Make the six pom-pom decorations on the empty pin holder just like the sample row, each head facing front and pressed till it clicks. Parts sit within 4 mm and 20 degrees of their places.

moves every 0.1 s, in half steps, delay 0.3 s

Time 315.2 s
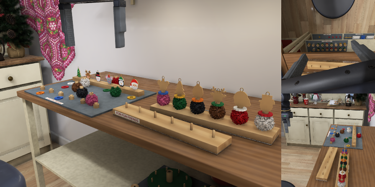C517 R480514374501600500410501543110e410435332

hold
B502502500
B509507500
B517513500
B526520500
B533526499
B540531499
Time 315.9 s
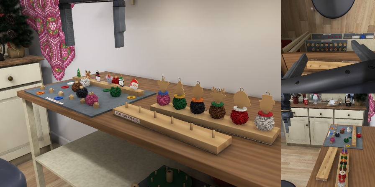C517 R479514377501600501410501543110e410435333

B545535499
B549538500
B552540499
B553541499
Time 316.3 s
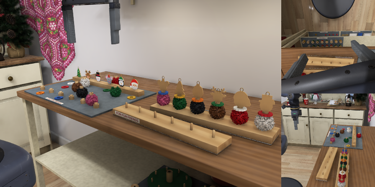C517 R475514396501600500410501543110e406435351

B552541499
B550539500
B548537500
B544534499
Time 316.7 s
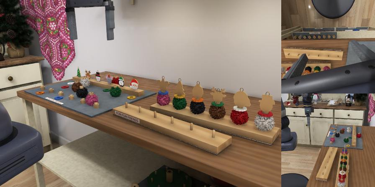C517 R469515424501600500410501543110e400435378

B537529499
B530524500
B523518500
B515511500
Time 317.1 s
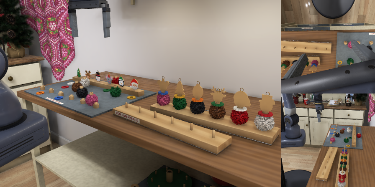C517 R464515447501600500410501543110e394435404

B507505500
hold
hold
hold
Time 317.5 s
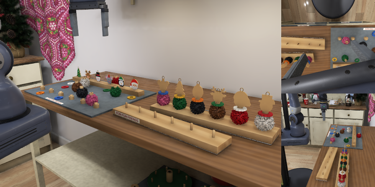C517 R461515460501600500410501543110e392435417

hold
R496514509500488500460
R493528519500476500460
R491538527500470500460
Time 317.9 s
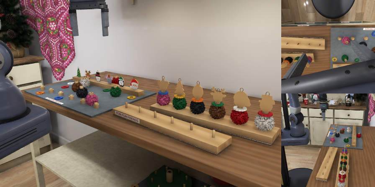C517 R461514460501600500410501543110e392435418

R490542530500468500460
R490542530500466500460
R489542528500466500460
R489542528500466500460
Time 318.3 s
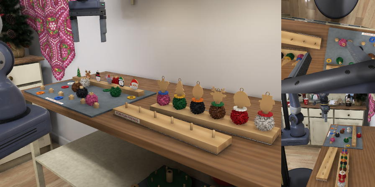C517 R460520463501600500405501530090e394435419

R489542528501466502466
R489542528501466502500
R489542528500466500500
R489540528500466500500
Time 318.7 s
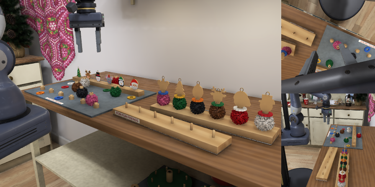C517 R458530471501600500400501501050e399434422

R491540527501466502500
R492542529501466502500
R490542530502466499500
R489542528502468499500
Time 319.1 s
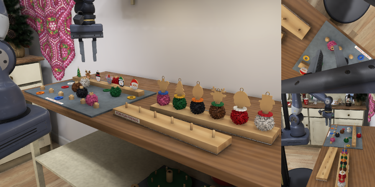C517 R455538476501600500402500479029e404435427

R489542528500468500500
R489542528500466500500
R489540528501466502500
R490536525501470502500
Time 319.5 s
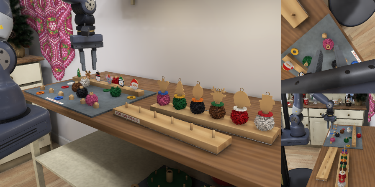C517 R453549484500600500412500452029e410436434

R493532523500476500500
R495526518500486500500
R496518512
hold
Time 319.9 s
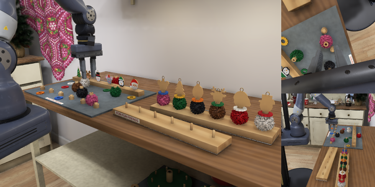C517 R451557490500600500426500433029e415439442

hold
hold
hold
hold
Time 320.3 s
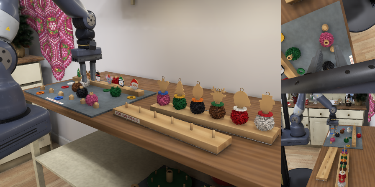C517 R450561492500600500429499430029e417440447

R501500497
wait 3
R503516501
R506534501
R506548498
R506550498
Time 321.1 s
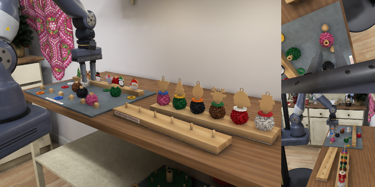C517 R450561492500600500429500430029e417440446

R502542499
R500530500
R499514498
hold
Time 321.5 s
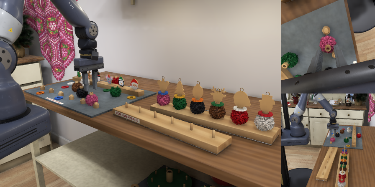C517 R452571492500600500429499430029e422444453

hold
hold
R502500499502500499497
R502500499502500499496
R500500500500500500500
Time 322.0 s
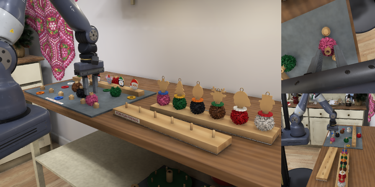C517 R451574492500600500429500430029e424445455

R499498498500500500497
hold
R500500500500500500497
R500500500
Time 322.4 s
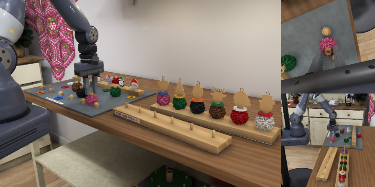C517 R452574492500600500429500430025e424445455

R500500500500500500497
R501498497
R501498497500500500497
hold
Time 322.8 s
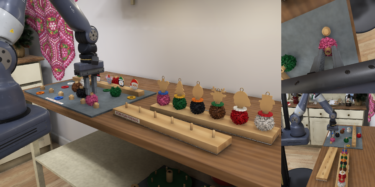C517 R452574492500600500429500430019e424445455

R500500500
hold
hold
hold
R500480500
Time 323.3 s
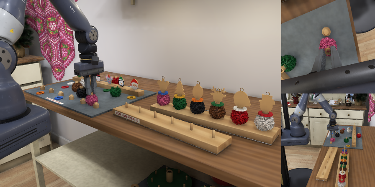C517 R452574492500600500429500430015e424445455

R502462499
R506450494
R515450486
R535458469
R554472451
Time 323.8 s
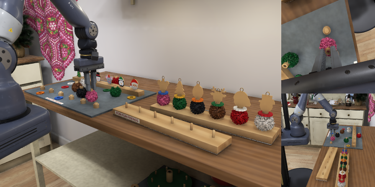C517 R452569492500600500429500430014e422444453

R568482440
R577488434
R579492431500500500500
R579494431
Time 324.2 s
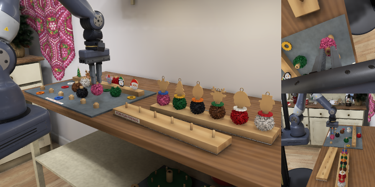C517 R461561484500600500429500430014e420441445

R579492431500500500497
R579492431500500500496
R577492432499500498509
R579492431
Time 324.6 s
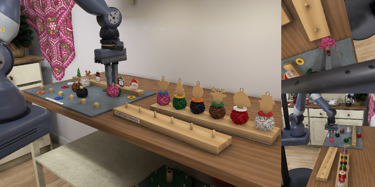C517 R476559471500600501429500430014e426441439

R580492432
R579494433
R577492432
R579492431
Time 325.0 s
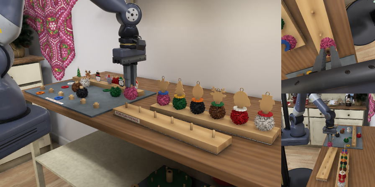C517 R496557454500600500429500430013e435443434

R579492431
R579492433
R577492434
R577492432
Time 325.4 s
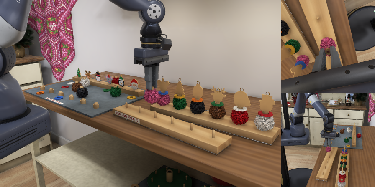C517 R514556439500600500429500430013e445448429

R572494438502500499500
R564498445
R556502450
R549506457
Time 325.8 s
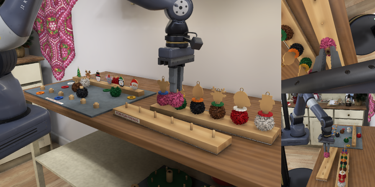C517 R531554425500600500429500430014e455455423

R540510465
R531510473
R520508480
R515506486
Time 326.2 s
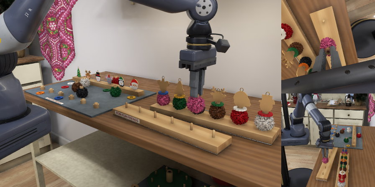C517 R543555415500600501429500430014e464463418

R507504493
hold
hold
hold
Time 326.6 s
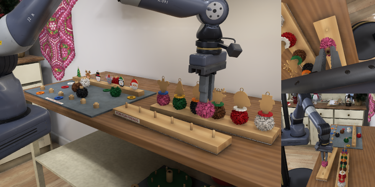C517 R548557411500600501429500430014e469469416

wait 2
R497498502
R495498503
hold
R498498501
hold
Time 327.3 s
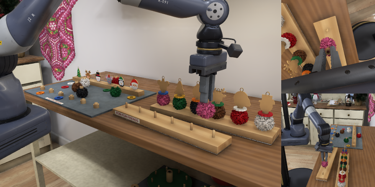C517 R547557411500600500429500430014e469469416

R500498500
R503502493
R508506486
R510508482
R510508482
R510508482
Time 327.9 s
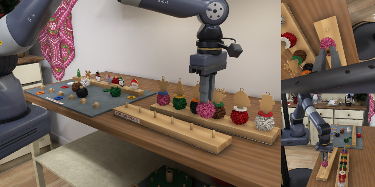C517 R548557411500600500429500430014e469469416

R508512483
R508514486
R504516488
R503520493
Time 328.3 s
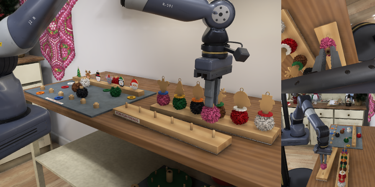C517 R550559407500600501429500430014e471473414

R501520497
R500520500
R497522499
R497522499
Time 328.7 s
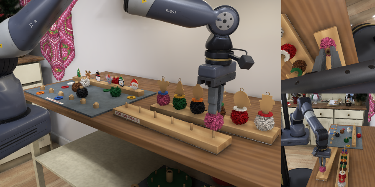C517 R552563404500600501429500430014e473476412

R498518501
R498510501
hold
hold
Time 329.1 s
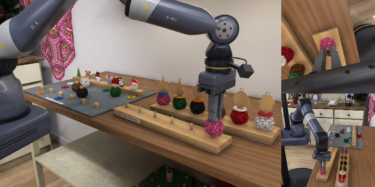C517 R552567404500600501429500430014e474478412

R497498499500500500516
hold
hold
hold
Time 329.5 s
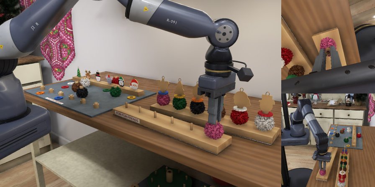C517 R552569404500600500429500430014e475478412

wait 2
R497480502
R495460508
R481452526
R466458548
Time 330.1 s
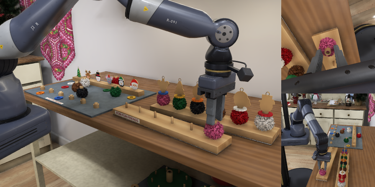C517 R552569404500600500429500430030e475478412

R452464571
R442472584
R438476592
R438478592
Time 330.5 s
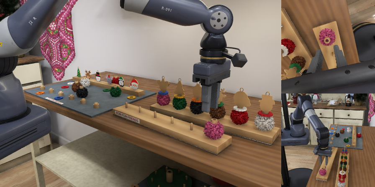C517 R549562408500600501429500430030e470471415

R437480590
R438480589
R438478592
R438478592
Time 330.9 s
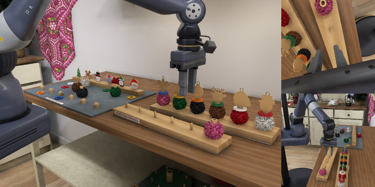C517 R535556428500600500429500430030e460459424

R437480590
R438482589498500501500
R439488591
R438496592
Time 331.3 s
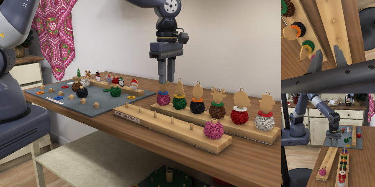C517 R524552446500600500429501430030e450452432

R438506592
R438514589
R438516589
R438518589
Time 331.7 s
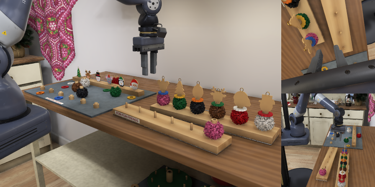C517 R508549468500600499429500430030e442448440

R438518589
R438518589
R442518584
R447518577
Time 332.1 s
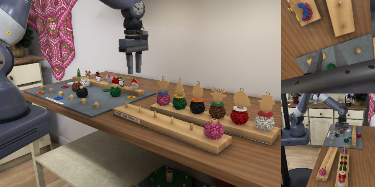C517 R496552485500600500429500430030e437448448

R455518567
R461518558
R468518546
R473514536
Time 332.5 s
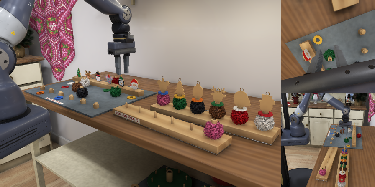C517 R482557506500600500429500430030e434450457

R481512526
R487508517
R493504507
hold
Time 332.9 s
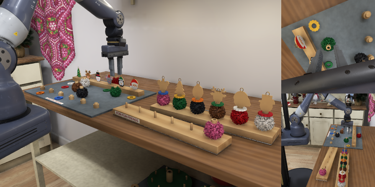C517 R475561517500600500429500430030e432453464

hold
hold
hold
hold
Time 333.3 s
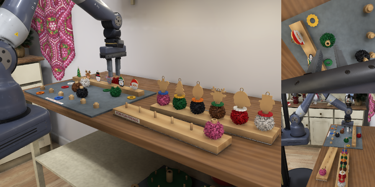C517 R473562520500600500429500430030e432454466

R502498496
hold
R501500497
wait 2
R499514498
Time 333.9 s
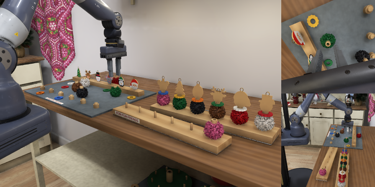C517 R473562519500600500429500430030e432454465

R499530498
R499542498
R501544497
R501536497
R499524498
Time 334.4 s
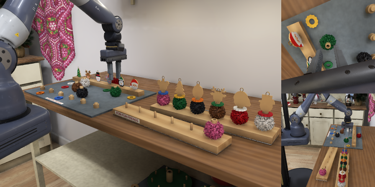C517 R473566519500600500429500430030e433455467

R499512498
hold
hold
hold
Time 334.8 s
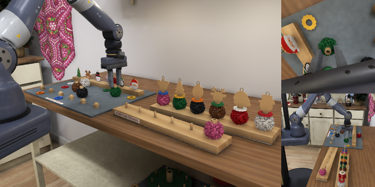C517 R473574519499600500429500430030e436458470

R500498500499500498497
R500498500499500498496
hold
R499498498501500502497
hold
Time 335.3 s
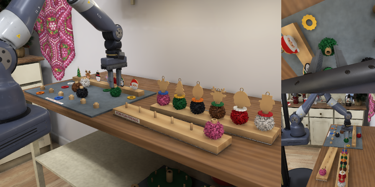C517 R473574519500600500429500430026e436459470

R501500497500500500497
hold
R499498498500500500497
R499498498
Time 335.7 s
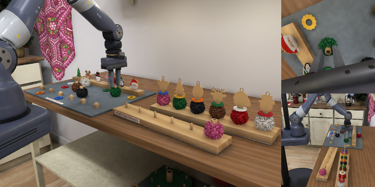C517 R473574519500600500429500430020e436459470

R499498498502500499497
hold
hold
hold
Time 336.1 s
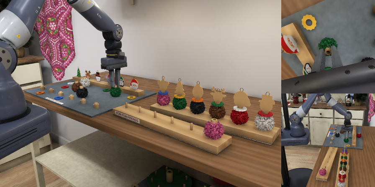C517 R473574519500600500429500430015e436459470

hold
R501480497
R503462493
R515454476
R529462453
R543472430
